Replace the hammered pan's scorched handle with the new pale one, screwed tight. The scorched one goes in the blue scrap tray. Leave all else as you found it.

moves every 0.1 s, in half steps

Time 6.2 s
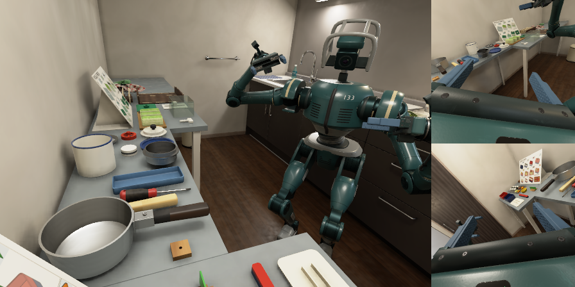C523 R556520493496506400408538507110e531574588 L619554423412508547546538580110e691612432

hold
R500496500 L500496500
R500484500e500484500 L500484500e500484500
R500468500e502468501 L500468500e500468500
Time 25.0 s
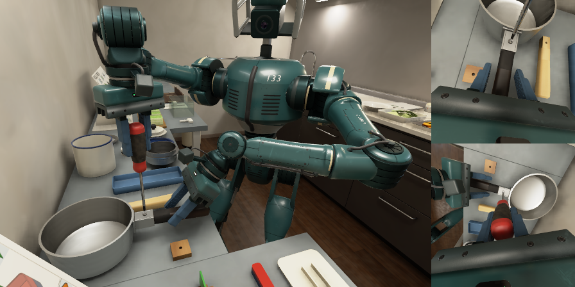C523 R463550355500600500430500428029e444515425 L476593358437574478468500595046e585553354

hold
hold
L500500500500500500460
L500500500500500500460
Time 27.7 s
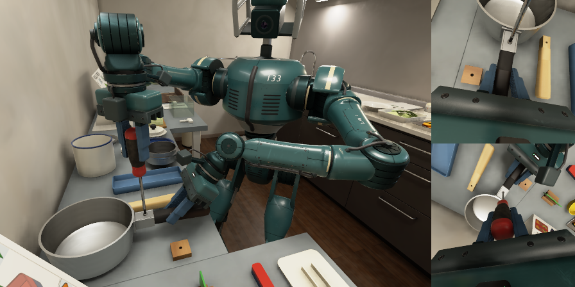C523 R462552353501600500595499468029e445520423 L476594358437575479468500595027e584553354

R502510501501402503500
R498508499502400501500
R497508501502400501500
R499510502501402503500
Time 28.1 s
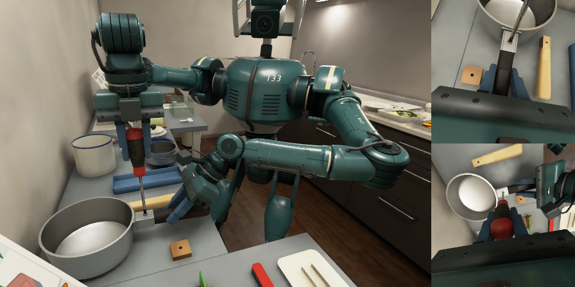C523 R463552353501600499592499538029e445521423 L476594358437575479468500595027e584553354

R499510502501402503500
R499510502501400503500
R499510502501402503500
R497510501501402503500
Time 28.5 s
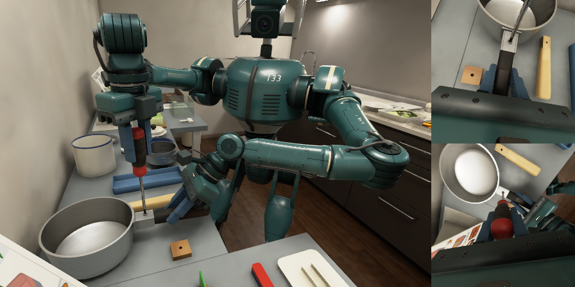C523 R464552354501600499545500589029e445522423 L476594358437575479468500595027e584553354

R497510501501402503500
R497510501501400503500
R499510502500400504500
R499510502500402504500
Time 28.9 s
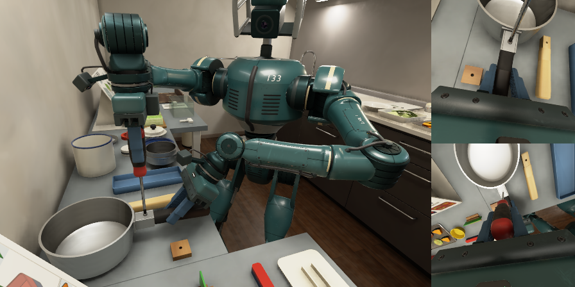C523 R464552354501600500475501597029e445523422 L476594358437575479468500595027e584553354

R497510503499402502500
R493508501500406500500
R497508501501438503500
R498508499501474503500
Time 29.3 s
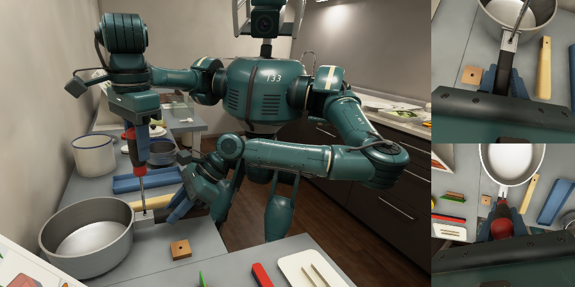C523 R464552355501600500430501572029e445523423 L476594358437575479468500595027e584553354

R498510499501494503500
hold
R498500499500500500500
R498494499
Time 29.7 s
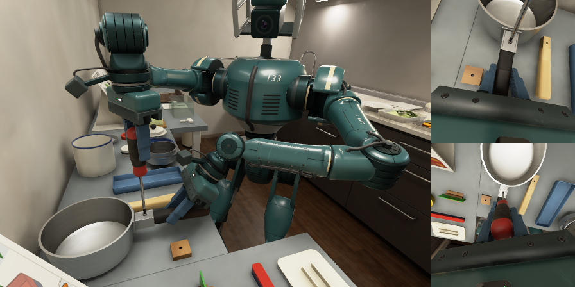C523 R464552354501600500428501570029e445523423 L476594358437575479468500595027e584553354

R500488500501506503500e503482503
R500488500501542503500e503460508
R498492499500586500500e499470506
R499498497500612500500e501488503
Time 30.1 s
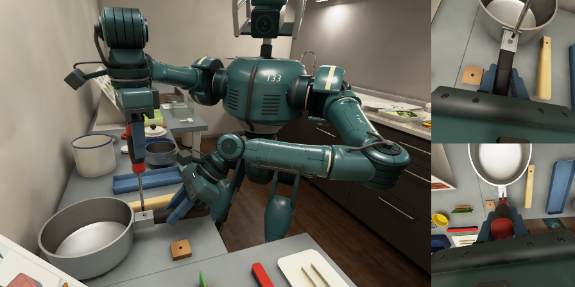C523 R463550354500600500453500588029e445518424 L476594358437575478468500595027e584553354

R501500498500616500500
R501500498500616500500
R498498499500618500500e503492499
R497500497502618501500
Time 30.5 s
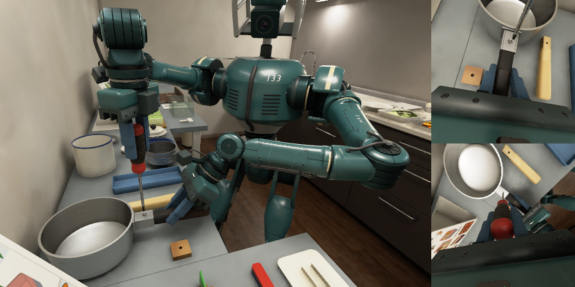C523 R463550354500600500545500589029e445518424 L476594358437574478468500595027e584553354

R497498497502618501500
R496500498500618500500
R497500501499618502500e497496503
R497500503500618500500
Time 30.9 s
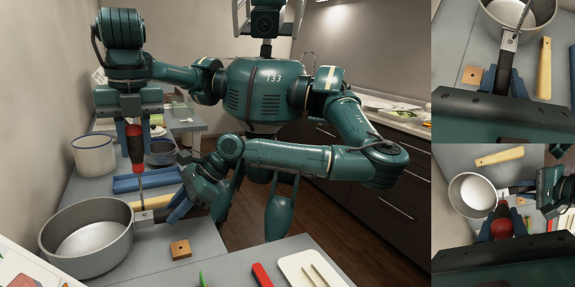C523 R463550354500600500597500524029e446517423 L476594358437575478468500595027e584553354

R497498501500618500500
R497500501500620500500e499496502
R498500504500618500500
R498498504500616500500
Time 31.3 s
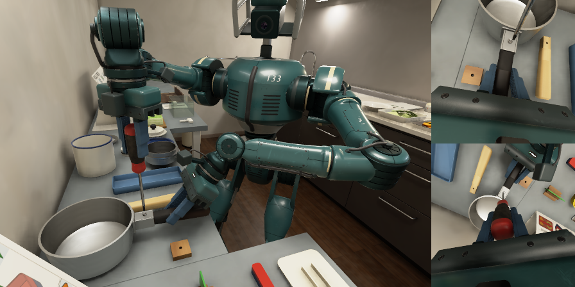C523 R462550354500600500582500442029e445516424 L476594358437574478468500595027e584553354

R498500504500618500500e497492501
R500500500502618501500
R500498504500618500500
R500500504500618500500
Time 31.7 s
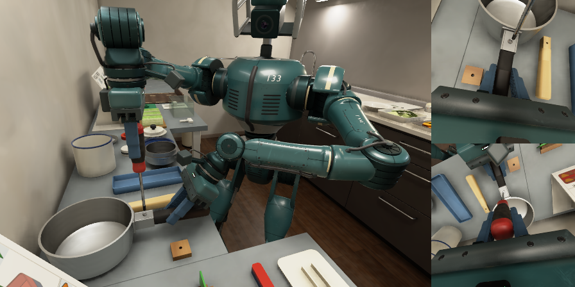C523 R462550355500600500510500400029e444516425 L476594358437574479468500595027e584553354

R500500504500618500500e497494503
R504500500502618501500
R504500502500614500500
R502510501500574500500
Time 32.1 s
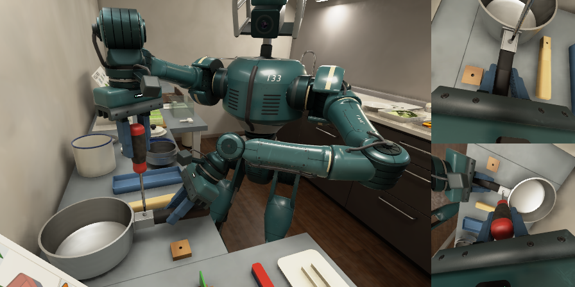C523 R462550355500600500435500424029e444515425 L476594358437574479468500595027e584553354

R499520502500524500500
R498518499500464500500
R498514499499414502500e498504499
R496514498499388502500e499502497
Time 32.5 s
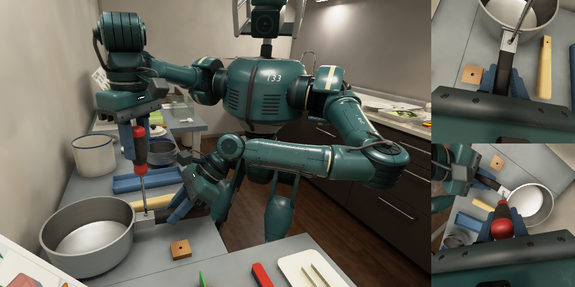C523 R463551355501600500454500411029e443516425 L476594358437575479468500595027e584553354

R495512496499380502500e499508497
R493512495500378500500e500512496
R498514495502380501500e504508495
R500514496502380501500e504506495
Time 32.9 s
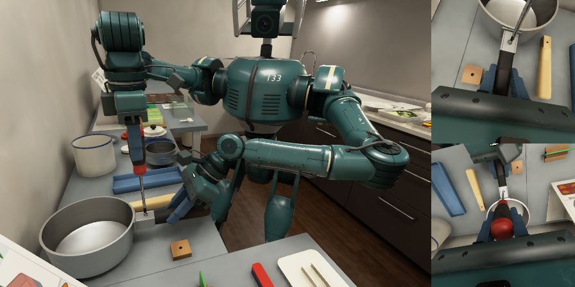C523 R462551354500600499547499412029e444516425 L476594358437575479468500595027e584553354

R500514496502378501500e503508497
R498514499500380500500e500508496
R501514498502380501500e502510496
R500514500502380501500e501512494
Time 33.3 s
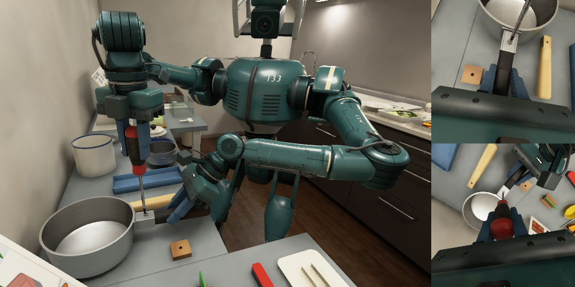C523 R462551354500600499597500477029e444517424 L476594358437575479468500595027e584553354

R500514500502380501500e501510494
R502514501502378501500e502506496
R500514500502380501500e502504495
R500514500502378501500
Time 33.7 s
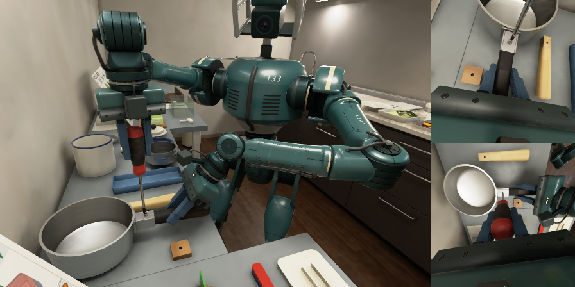C523 R463551354501600499581500559029e445517424 L476594358437575479468500595027e584553354

R500514500502378501500
R504514502501378503500
R504514502501380503500e497506501
R499514502500380500500e495504502
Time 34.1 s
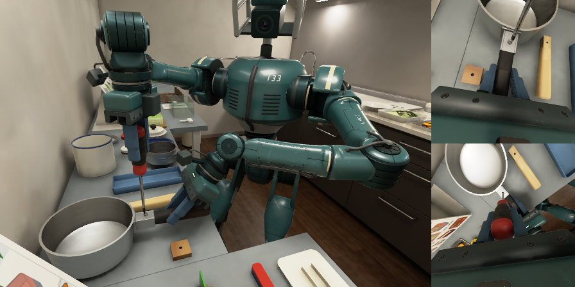C523 R464551354500600500508500600029e445518424 L476594358437575479468500595027e584553354

R497514501501378498500e495508502
R499514502500380500500e495510502
R500514500500384500500e497506503
R500514500500422500500e495508502
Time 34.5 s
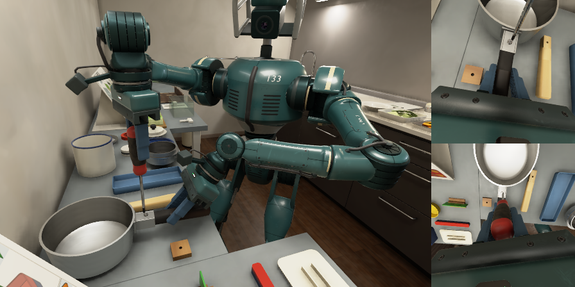C523 R464551355500600500433500574029e444518424 L476594358437575479468500595027e584553354

hold
hold
hold
R499502497501498498500
R500492496501506498500
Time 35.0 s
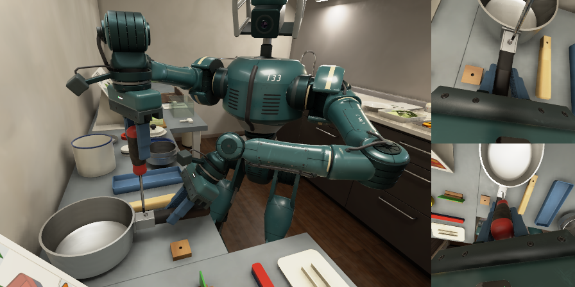C523 R464551355499600500429499570029e444518424 L476594358437575479468500595027e584553354

R499490497499546497500
R501494498500588500500
R500498500499612502500e503492499
R500500496502616501500
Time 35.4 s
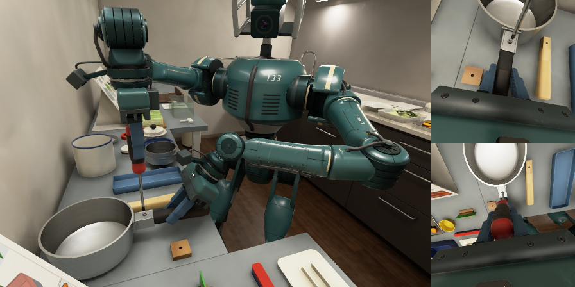C523 R464550354500600500475500597029e445518424 L475594358437574478468500595027e584553354

R499498497500616500500
R499500497500618500500
R496500500500618500500e497496501
R496500498502618501500
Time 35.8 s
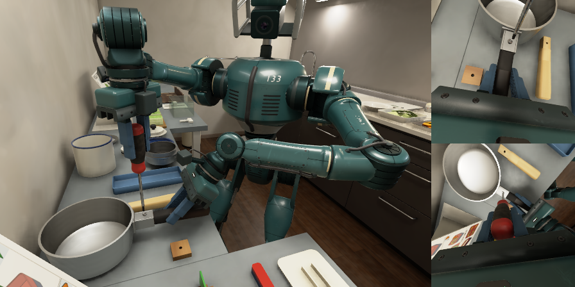C523 R463550354500600500556500583029e445517423 L476594358437575478468500595027e584553354

R496498498502620501500
R497500501500616500500e497496501
R499500502499618502500
R497500503500618500500
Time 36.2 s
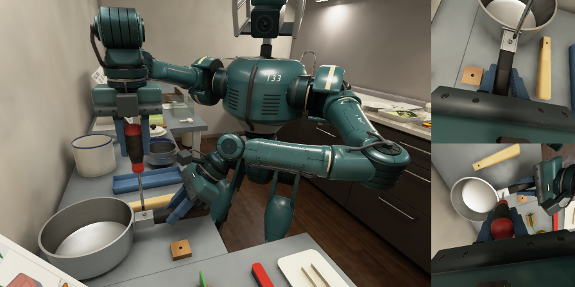C523 R462550354500600500599500512029e445517424 L476594358437574478468500595027e584553354

R499500502500620500500e499494502
R497500501500618500500
R497498503500618500500
R498498504500618500500
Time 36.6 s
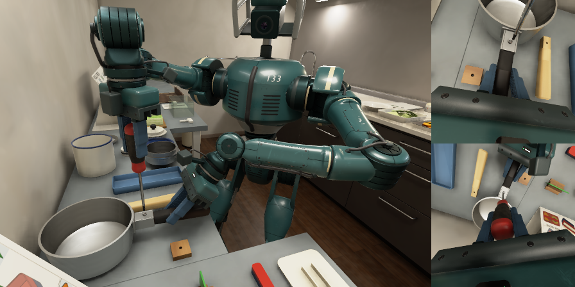C523 R462550354500600500574500433029e445516424 L476594358437574478468500595027e584553354

R501500503502618501500e500490504
R502500501502618501500
R501498503500620500500
R501500503500620500500
